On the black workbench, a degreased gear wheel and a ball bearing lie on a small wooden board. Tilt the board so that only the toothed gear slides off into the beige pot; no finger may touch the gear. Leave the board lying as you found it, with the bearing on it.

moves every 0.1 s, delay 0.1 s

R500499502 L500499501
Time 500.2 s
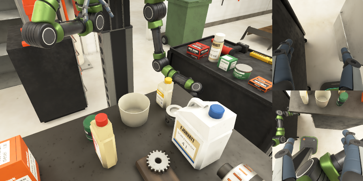C537 R450564486527588461422496437126t500425646i512574647m488574647e397567434 L596726453527576441407506465126t500575645i512426647m488426647e542671558

R501499498500500499500 L500498501500501499500
R502499493500500497500 L499496502500503497500
R506498481501499494500 L499492502501505495500
R510496468502499491500 L498488503502508492500
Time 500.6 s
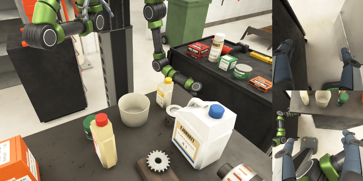C537 R451564483529588462422498437126t500425646i512574647m488574647e399571434 L596725454527576441406509467126t500575645i512426647m488426647e542671558

R515495455504499488500 L498483504503511489500
R519495443505500485500 L498478505504513487500
R522496437506502485500 L498472506504515485500
R524498433506503486500 L499466507505515483500
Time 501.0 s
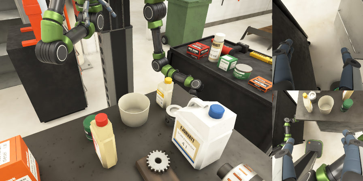C537 R457562466542585467424514437126t500425646i512574647m488574647e409590431 L596718455530574440404523481126t500575645i512426647m488426647e541671559

R525500433506503488500 L500458507506515482500
R526502432506503489500 L502449506506515482500
R527504432505504491500 L503440504506513483500
R527505432504505492500 L504434502505510484500
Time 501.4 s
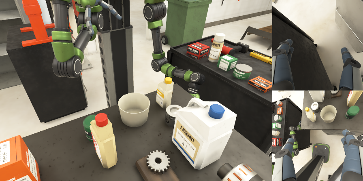C537 R466562444552581473425529441126t500425646i512574647m488574647e421606432 L596703456534572439409542499126t500575645i512426647m488426647e541671558

R528507433503505494500 L506431498504506486500
R528507434502505495500 L507429494503502487500
R529508434502505496500 L509430489502500489500
R529510434501505497500 L511431484500498489500
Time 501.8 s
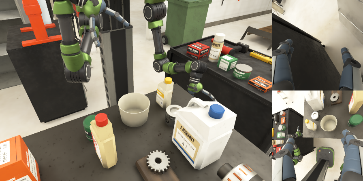C537 R476565422556579474424536446126t500425646i512574647m488574647e431612433 L598680455542569441417556506126t500575645i512426647m488426647e545669551

R529511434500504499500 L514434478499495491500
R529512435499504501500 L516437472499493492500
R529513435499504503500 L519441468499489496500
R529514435498504504500 L520445466498485500500
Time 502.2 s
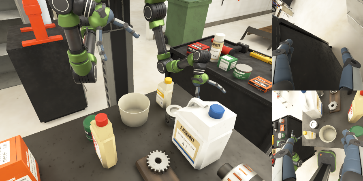C537 R486569400554580473421536450126t500425646i512574647m488574647e439613434 L604660446552564444422563500126t500575645i512426647m488426647e551663537

R529516436497504505500 L520450469497482505500
R529518437496503506500 L517458475497481509500
R529520438495503508500 L513465481498481512500
R529521438494503509500 L509470486498481514500
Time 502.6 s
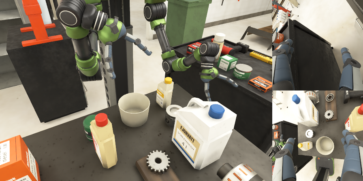C537 R495575379548582469418530452126t500425646i512574647m488574647e446608433 L610645437558567454419556482126t500575645i512426647m488426647e558653524

R529523439493503510500 L505473488498482516500
R528525439491503510500 L501474489498482516500
R526527440490504511500 L495473488498483517500
R523531441488504513500 L487471487499483517500
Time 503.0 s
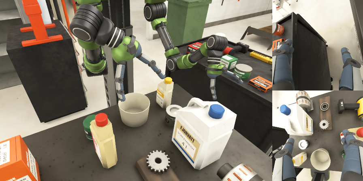C537 R505584358537585462414516452126t500425646i512574647m488574647e453599432 L611637433553577464416541463126t500575645i512426647m488426647e563644516

R519537445488503515500 L478468485499484518500
R517545451490502516500 L469466484500484518500
R513553466496501516500 L462465483500485519500
R510560484504499514500 L457464483501485519500
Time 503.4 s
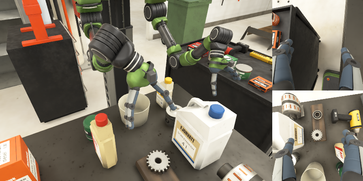C537 R511599342522586453411497454126t500425646i512574647m488574647e459591432 L602627427542586472418523448126t500575645i512426647m488426647e564634507

R505561499509499511500 L455464486502485519500
R503557510512499508500 L453464488503485519500
R500546513511500505500 L455466491503486518500
R500533512508500503500 L459469493503488517500
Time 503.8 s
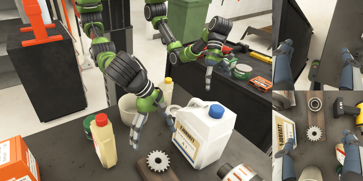C537 R512618342512592464413493452126t500425646i512574647m488574647e462589433 L587616423527594481425508435126t500575645i512426647m488426647e561624499

R500519509 L467475495503491514500
R500509506 L476482497502494510500
L485489499501496506500
L492494500
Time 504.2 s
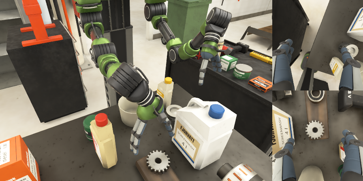C537 R512623343511594467413493452126t500425646i512574647m488574647e462590433 L577609421516598485430501428126t500575645i512426647m488426647e559619495

L497497501
hold
hold
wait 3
R499498505 L500499503
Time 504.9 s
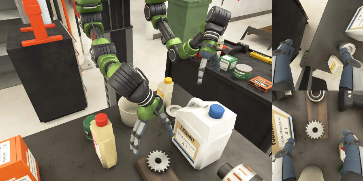C537 R512623343511594467413493452126t500425646i512574647m488574647e462590433 L577608421515598485431500428126t500575645i512426647m488426647e559618495

R499497506
hold
hold
hold
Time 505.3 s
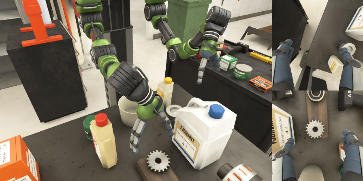C537 R512623344511594467413493452126t500425646i512574647m488574647e462592433 L577608421515598485431500428126t500575645i512426647m488426647e559619495

hold
R499504503
R498511503 L500499502
R497524504
R496535505
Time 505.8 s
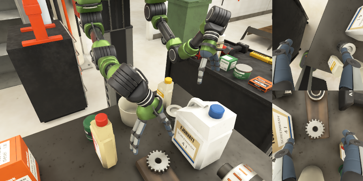C537 R512626344511594467413493452126t500425646i512574647m488574647e462595434 L577608421515598485431500428126t500575645i512426647m488426647e559619495

R496544506
R496546505500500499500
R497541504
R498534504
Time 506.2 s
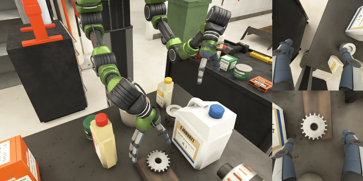C537 R511641345512594467413494452126t500425646i512574647m488574647e460605436 L577608421515598485431500428126t500575645i512426647m488426647e559619495

R499526503500500500500
R499521503
R499515502
R499512503
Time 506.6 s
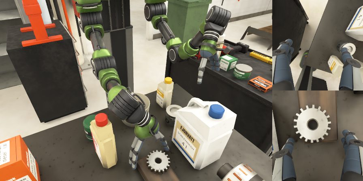C537 R510649345512594467413494452126t500425646i512574647m488574647e460608437 L577608421515598485431500428126t500575645i512426647m488426647e559619495

R499507503
hold
hold
R500500502t500504500i500496500m500496500
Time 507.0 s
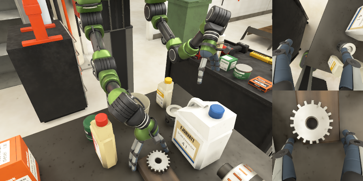C537 R510651346512594467413494452126t500425645i512574647m488574647e460609437 L577608421515598485431500428126t500575645i512426647m488426647e559619495

Rt500505500i500495500m500495500
R500500502t500505500
Rt500506501i500496500m500496500
Rt500507501i500496500m500496500 L500499501
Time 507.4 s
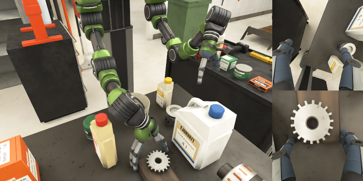C537 R511651346512594468413495452123t500428645i512568647m488568647e460609437 L577608421515598485431500428126t500575645i512426647m488426647e559619495

Rt500507501i500496500m500496500
Rt500507501i500501500m500501500
Rt500507501
Rt500507501
hold
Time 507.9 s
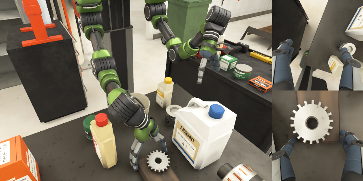C537 R511651346513594468413495452117t500434645i512568647m488567647e460609437 L577608421515598485431500428126t500575645i512426647m488426647e559618495

Rt500506501
Rt500506500
hold
Rt500506500
Rt500507501
Rt500507501
Rt500507501
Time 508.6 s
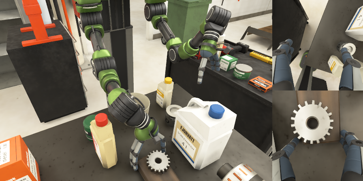C537 R511650346513594468413495452109t500442645i512568647m488568647e460609437 L577608421515598485431500428126t500575645i512426647m488426647e559618495

Rt500507501
hold
Rt500506501
Rt500506500
hold
Rt500505500
Rt500506501
Rt500506501
hold
Rt500505500
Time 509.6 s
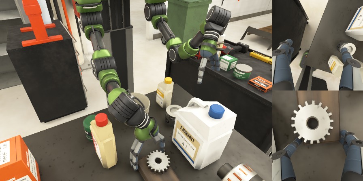C537 R511650346513594468413495452101t500450645i512568647m488568647e460609437 L577608421515598485431500428126t500575645i512426647m488426647e559618495

Rt500505500
Rt500505500
Rt500505500
Rt500505500
Rt500501500
Rt500513499i500490502m500490502
Rt500527497i500479504m500479504
Rt500537492i500470503m500470503
Ri500471503
Rt500537491i500470502m500470502
Rt500536492
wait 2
R497501504
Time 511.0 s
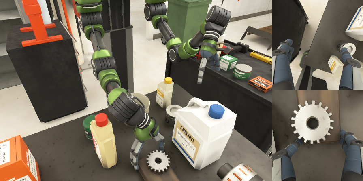C537 R511650346513594468413495452093t500455645i512565647m488565647e460609437 L577608421515598485431500428126t500575645i512426647m488426647e559618495

R496501507
R492501513
R489501520
R486501527
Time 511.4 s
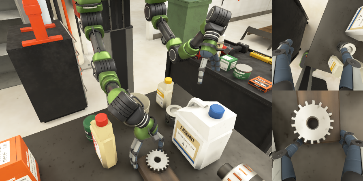C537 R509650348513594467413495452093t500455645i512565647m488565647e459615439 L577608421515598485431500428126t500575645i512426647m488426647e559618495

R484501531
R483501533
R482501534
R484501532
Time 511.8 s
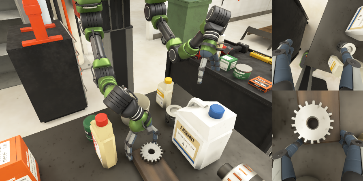C537 R504650357513594467412495452093t500455645i512565647m488565647e456628445 L577608421515598485431500428126t500575645i512426647m488426647e559618495

R486501529
R489501522
R492501516
R495501510
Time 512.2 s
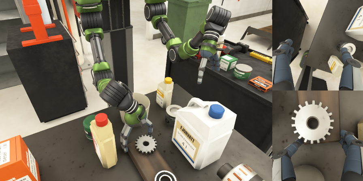C537 R500650364513594467412495452093t500455645i512565647m488565647e454635449 L577608421515598485431500428126t500575645i512426647m488426647e559618495

hold
hold
hold
R499501503
hold
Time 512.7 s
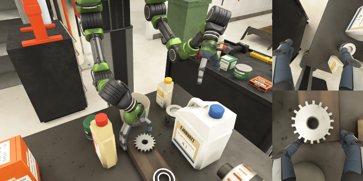C537 R500650365513594467412495452094t500455645i512566647m488565647e453636449 L577608421515598485431500428126t500575645i512426647m488426647e559618495

Rt500519498i500485503m500485503
Rt500499500i500500501m500500501
Rt500498500i500501500m500501500
Rt500497500i500502500m500502500
Rt500497500i500503500m500503500
Rt500488500i500506500m500506500
Rt500470499
Rt500468498
Rt500476497m500501500
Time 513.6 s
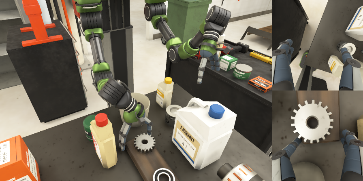C537 R499650366512594467413495452123t500433645i512574647m488573647e453636449 L577608421515598485431500428126t500575645i512426647m488426647e559618495

hold
Rt500498500
Rt500502501
Rt500504502
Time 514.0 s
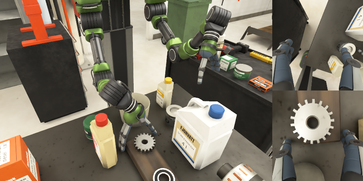C537 R499651366512594467413494452126t500417643i512574647m488574647e453636450 L577608421515598485431500428126t500575645i512426647m488426647e559618495

Rt500505502
Rt500505502
Rt500505502
R499497501t500505502
R499491501
R500482501t500504502
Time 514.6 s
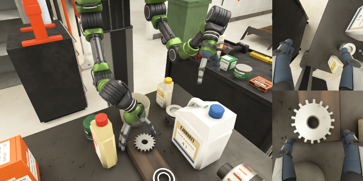C537 R499651366512594467413494452126t500424645i512574647m488574647e454636449 L577608421515598485431500428126t500575645i512426647m488426647e559618495

R501470500t500502501
R506462494499504497500t500499500
R512459484499509492500t500499499
R519461476499514487500t500499499
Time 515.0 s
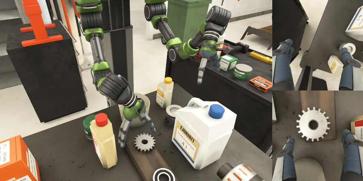C537 R500641364513593467411495454126t500426646i512574647m488574647e455631446 L577608421515598485431500428126t500575645i512426647m488426647e559618495

R523466470499517485500
R526472468499518483500
R527477467499518482500
R528482467500517482500
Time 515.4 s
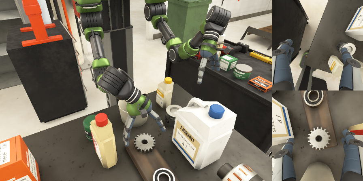C537 R508631354522590463405511471126t500425645i512574647m488574647e456623442 L577608421515598485431500428126t500575645i512426647m488426647e559618495

R529485466500517481500
R531489466499516481500
R532491465499516481500
R532493466498516480500
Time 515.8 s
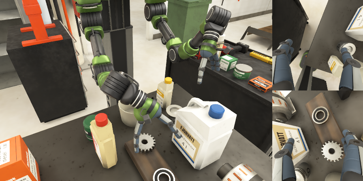C537 R518626343533585459406531489126t500425645i512574647m488574647e458617439 L577608421515598485431500428126t500575645i512426647m488426647e559618495

R531494466498516480500
R528495469498516480500
R524494471499515480500
R520494475499515479500
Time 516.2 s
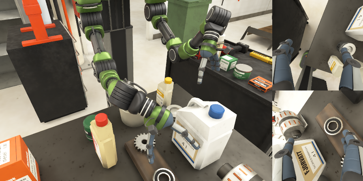C537 R529624331543576452414551505126t500425645i512574647m488574647e461611438 L577608421515598485431500428126t500575645i512426647m488426647e559618495

R515493478500514479500
R509493481501514479500
R504492482502514479500
R500492483503515480500
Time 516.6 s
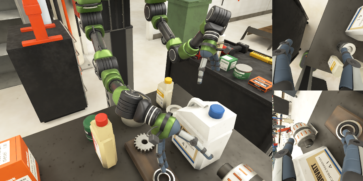C537 R534622323552566445430570518126t500425645i512574647m488574647e462609438 L577608421515598485431500428126t500575645i512426647m488426647e559618495

R497493483504516481500
R496495487503514485500
R496497494502509491500
hold
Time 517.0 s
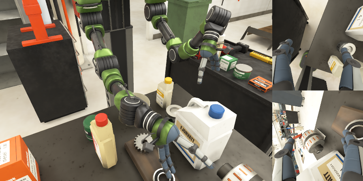C537 R534620317555557439450581531126t500425645i512574647m488574647e463607437 L577608421515598485431500428126t500575645i512426647m488426647e559618495

hold
R499498503
hold
hold
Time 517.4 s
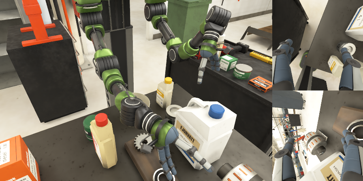C537 R533620316555557438452582532126t500425645i512574647m488574647e463608437 L577608421515598485431500428126t500575645i512426647m488426647e559618495

hold
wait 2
R499497504
R499496505
hold
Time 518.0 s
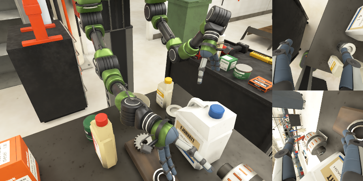C537 R533619316555557438452582532126t500425645i512574647m488574647e463608437 L577608421515598485431500428126t500575645i512426647m488426647e559618495

hold
hold
hold
R497499498501507496500
R494499492502514493500
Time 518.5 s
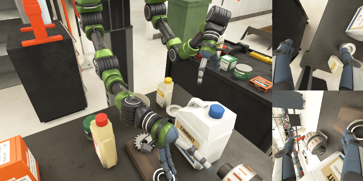C537 R533619316555557438452582532126t500425645i512574647m488574647e463608438 L577608421515598485431500428126t500575645i512426647m488426647e559618495

R492501489503520491500
R492501490503521492500
R493501494502519495500
R493499498501515497500
